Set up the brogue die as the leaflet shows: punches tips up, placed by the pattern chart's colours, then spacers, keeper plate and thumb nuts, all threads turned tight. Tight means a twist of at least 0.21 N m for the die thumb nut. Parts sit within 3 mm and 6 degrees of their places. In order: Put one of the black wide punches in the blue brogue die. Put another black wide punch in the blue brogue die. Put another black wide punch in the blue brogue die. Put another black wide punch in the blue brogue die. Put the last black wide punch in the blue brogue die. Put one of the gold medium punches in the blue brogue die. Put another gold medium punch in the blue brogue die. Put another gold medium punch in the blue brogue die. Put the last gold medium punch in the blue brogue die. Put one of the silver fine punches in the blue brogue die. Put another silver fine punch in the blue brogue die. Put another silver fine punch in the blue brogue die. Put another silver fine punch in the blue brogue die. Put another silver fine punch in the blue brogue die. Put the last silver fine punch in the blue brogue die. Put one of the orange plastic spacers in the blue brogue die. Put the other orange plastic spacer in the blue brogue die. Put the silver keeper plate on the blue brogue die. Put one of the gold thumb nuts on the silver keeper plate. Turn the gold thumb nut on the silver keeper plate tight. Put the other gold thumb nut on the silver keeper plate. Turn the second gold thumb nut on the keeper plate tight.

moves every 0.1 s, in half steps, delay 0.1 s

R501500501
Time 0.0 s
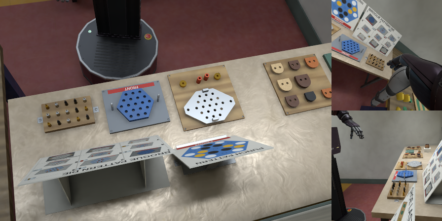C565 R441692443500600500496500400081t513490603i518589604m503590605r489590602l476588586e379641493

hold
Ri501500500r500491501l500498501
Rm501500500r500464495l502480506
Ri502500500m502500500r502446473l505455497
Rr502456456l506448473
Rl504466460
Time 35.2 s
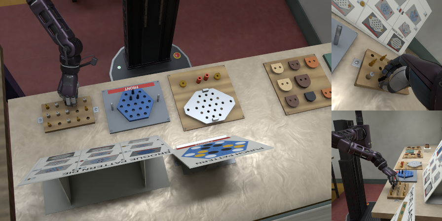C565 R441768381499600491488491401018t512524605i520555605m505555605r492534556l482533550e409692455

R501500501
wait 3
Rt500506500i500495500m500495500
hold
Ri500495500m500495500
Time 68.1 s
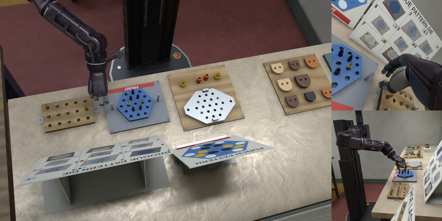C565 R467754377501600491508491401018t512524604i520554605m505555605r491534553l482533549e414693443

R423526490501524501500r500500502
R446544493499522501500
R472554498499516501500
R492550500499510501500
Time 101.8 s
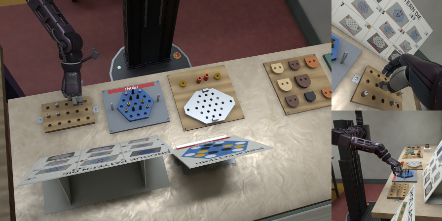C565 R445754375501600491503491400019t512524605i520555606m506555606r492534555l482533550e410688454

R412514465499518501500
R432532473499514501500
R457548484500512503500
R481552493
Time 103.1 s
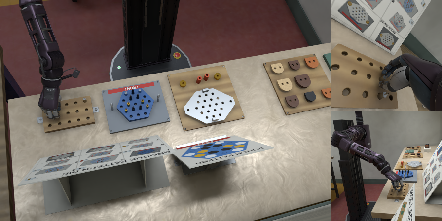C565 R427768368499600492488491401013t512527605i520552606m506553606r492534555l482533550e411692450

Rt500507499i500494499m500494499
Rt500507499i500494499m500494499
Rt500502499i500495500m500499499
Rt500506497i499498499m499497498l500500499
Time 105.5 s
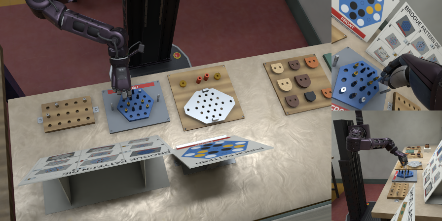C565 R491750381501600491518491402000t513534604i520546605m504547605r491535547l482535543e421699433

R592514519500488500500e558528445
R574528516500490500500
R545542510
R523548508500496500500
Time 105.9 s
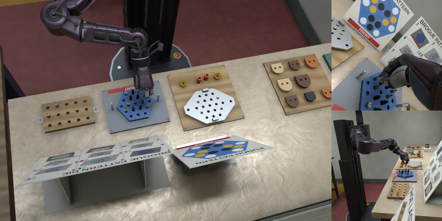C565 R508754385502600491525491404000t513534604i520546605m504547605r492535547l482535543e433706422

R507542504
R503530503
R501516501
R501506501
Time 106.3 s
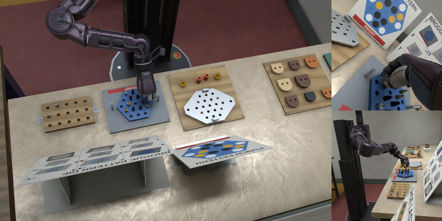C565 R510761385502600492526491404000t513534604i520546605m504547605r492535547l482535543e436711421

hold
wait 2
R501504501
R501508501
R501510501
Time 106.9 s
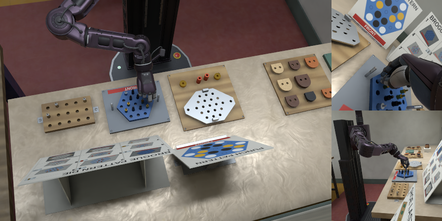C565 R510762385502600491526491404000t513534604i520546605m504547605r492535547l482535543e436711421

R501510501
R501512501
R501512501
R501512501
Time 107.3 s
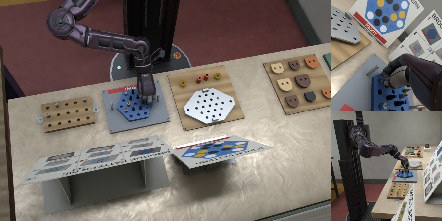C565 R510764385502600492526491404000t513534604i520546605m504547605r492535547l482535543e436712422

R501510501
hold
hold
hold
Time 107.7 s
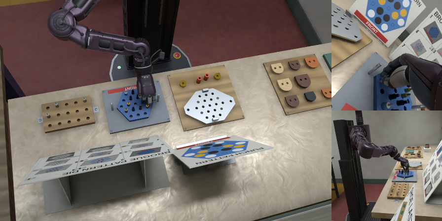C565 R510766385502600492526491404000t513534604i520546605m504547605r492535547l482535543e436713422

R501500501t501510496i499496498m500495497r500501500
Rt500503498i500500499m500499498r500500501l500500502
Rt500495500i500504500m501504500r500499505l501498504
Rt500493500i500505500m501505500r500498507l500499504
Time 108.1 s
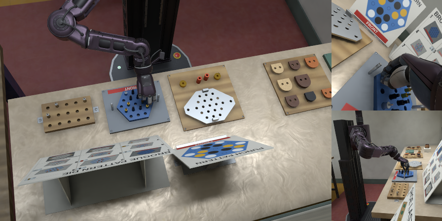C565 R510767386502600491526491404002t513533604i520548605m504548605r492535548l482535544e436713422

Rt500492501i500505501m501505501r500499506
Rt500495501l500500501
R500490500t500498500i500501500r500500502l500500501
R500476500m500502501l500500501
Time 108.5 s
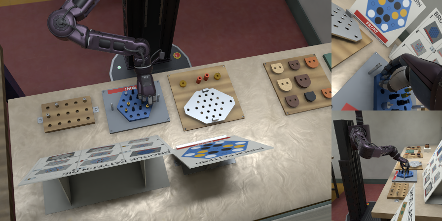C565 R510766386502600491526491404015t513526605i520553606m505552605r492534554l482534548e436713422

R494458500t500501500i500499500m500501500l500500501
R483442497500502500500m500499500l500500501
R456444491500504500500t500498500i500502500m500501499
R420462485500506500500e439448544
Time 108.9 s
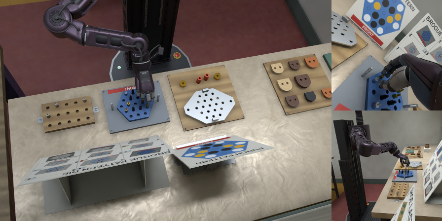C565 R507757385502600491525491404014t513526605i520552606m505553606r492534555l482534549e434710422

R396480478500508500500m500502500
R385492478500510500500l501500501
R385498478500512500500
R385500475500514500500
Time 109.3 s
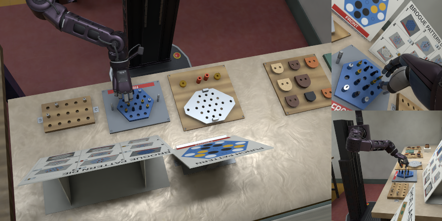C565 R486754380502600491520491402018t513524604i520554605m505555605r492534555l482534549e422700433

R385500475500516500500l500499500
R384500477500516500500
R384498477499516501500
R385498475500516503500
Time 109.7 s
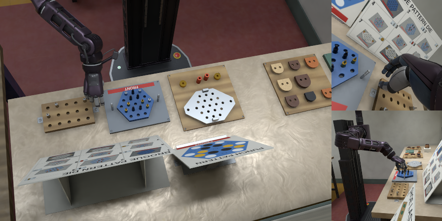C565 R463754375501600491509491401018t513524604i520554605m505555605r492534555l482533550e413693445

R384498474501518501500
R384500474500516500500
R388500475500514500500
R388500478499514501500
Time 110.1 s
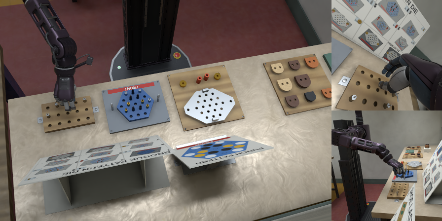C565 R440754370500600492498492400018t513524604i520554605m505555605r492534555l482533550e410689452

R402510481499512501500
R420530485499510501500
R447546488500508500500
R476554493500506500500
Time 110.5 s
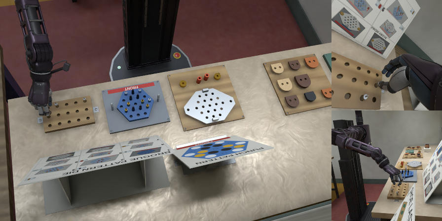C565 R421758366499600491491491401018t513524604i520554605m505555605r492534555l482533550e410688454

R496550499
R501540501499502501500
R503526503
R501512501
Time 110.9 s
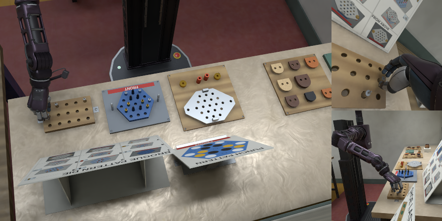C565 R419767366499600491489491401018t513524604i520554605m505555605r492534555l482533550e411691450

hold
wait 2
Rt500504500i500495500m500495500
hold
Rt500504500i500495500m500495500
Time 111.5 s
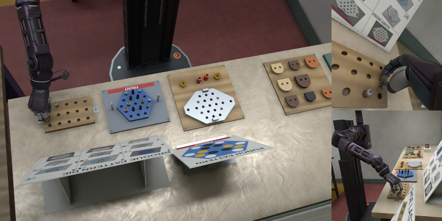C565 R419768366499600491488491401017t513525604i520554605m505554605r492534555l482533550e411692450

Rt500504500i500495500m500494500
Rt500504500i500495500m500495500
Rt500504500i500495500m500494500
Rt500499500i500494500m500498500
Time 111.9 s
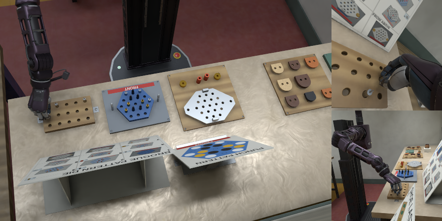C565 R419768366499600491488491401005t513529604i520547606m506547606r492534555l482533550e411692450

Rt500504498i499498499m500497498
Rt501510497i498497498m499496497r500500498l500501498
Rt501514495i498496497m499495497l501500498
R501490501r500500497
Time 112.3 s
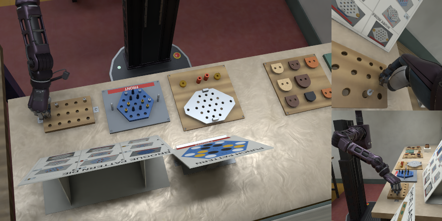C565 R419768366499600491488491401003t513529604i520544606m506545605r492534555l482533549e411692450

R501476501t501510497i499497497m500496498l501500498
R503454500t501508497i499495497r500500498
R504432501500498500500r500500498l500500498
R523422505500494500500r500500498l500500498
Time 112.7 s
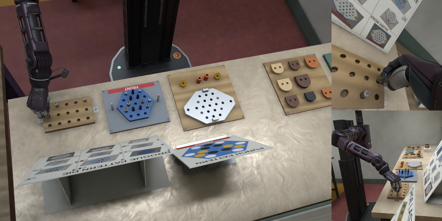C565 R419764366499600491488491401002t513532604i520546605m505545605r492533552l483533547e411690451

R555428512501490501500
R589450517500486500500t500509497r500500498l500501498
R611476521500484500500t500510497m500495498r500501498
R618494522500482500500
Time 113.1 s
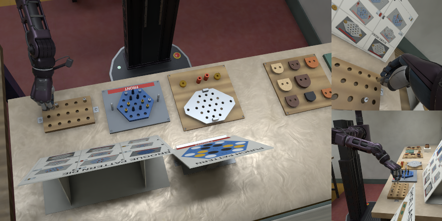C565 R428751368499600491494491401002t513531604i520546605m505545605r492533550l482533545e409686455

R621500525500480500500i498494498r500501499l500501499
R619500523501480499500r500501499
R619500523501480499500
R618500522500480500500
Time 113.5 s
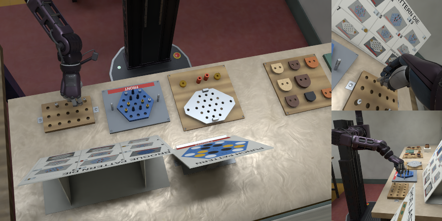C565 R452750372500600491507491401002t513532604i520546605m506546605r492534548l482535543e411689451

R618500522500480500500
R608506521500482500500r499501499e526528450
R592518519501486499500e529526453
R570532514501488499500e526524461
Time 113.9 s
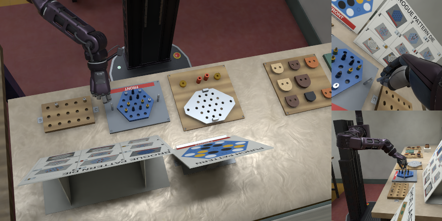C565 R474750376501600491520491402002t513532604i520546605m506545605r492535548l482535543e415695442

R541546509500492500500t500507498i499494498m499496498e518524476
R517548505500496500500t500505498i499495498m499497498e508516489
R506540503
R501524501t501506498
